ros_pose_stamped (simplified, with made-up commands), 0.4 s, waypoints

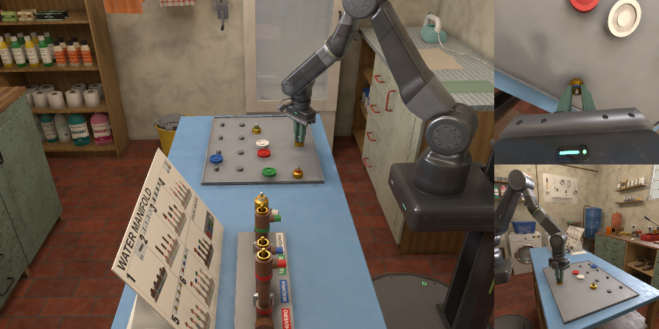R 446 -328 43, 0 0 -100, 61 -79 0, 17. Base. Camera 602 1077 791, 2 -85 -52, -100 -1 -3
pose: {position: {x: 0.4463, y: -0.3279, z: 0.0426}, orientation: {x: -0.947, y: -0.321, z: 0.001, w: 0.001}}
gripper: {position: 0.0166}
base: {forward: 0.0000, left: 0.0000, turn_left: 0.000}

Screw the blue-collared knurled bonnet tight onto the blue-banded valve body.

pose: {position: {x: 0.4523, y: -0.2952, z: 0.0839}, orientation: {x: -0.918, y: -0.397, z: 0.001, w: 0.002}}
gripper: {position: 0.0004}
